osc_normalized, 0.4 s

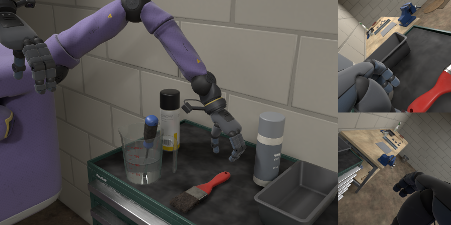R 412 41 379, 0 0 -100, 100 0 0, 83, tips 17 -11 104, 26 92 107, 7 92 107. L 515 510 86, 1 -1 -100, -100 1 -1, 45, tips 17 -10 106, 26 -70 107, 7 -70 107. Camera 1004 -226 557, -64 67 -37, 72 69 0

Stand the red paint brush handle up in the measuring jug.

[0.000, 0.000, 0.000, 0.000, 0.000, 0.000, -1.00, 0.000, 0.000, 0.000, 0.000, 0.000, 0.000, 0.000, 0.000, 0.000, 0.001, -0.030, -0.221, 0.028, 0.006, 0.015, -0.09, 0.000, 0.000, 0.000, 0.000, 0.000, 0.000, 0.000, 0.000, 0.000]
